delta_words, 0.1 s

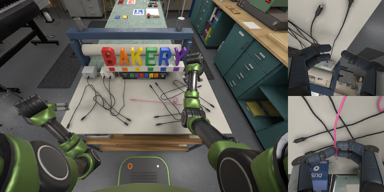R 348 633 558, -7 100 -1, -98 -7 -21, 0, tips 0 -8 126, 12 9 130, -12 9 130. L -488 586 318, 12 87 48, -98 19 -10, 21, tips 0 20 130, 12 -18 131, -12 -18 131. Base. Head 0 55. Camera 690, 0 82 57, 100 0 0

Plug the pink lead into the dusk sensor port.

R right 49 down 17 away 16 tipnear 1 cw 9t500516488i500485490m500483489 L right 0 close 1t500500500i500500500m500499500
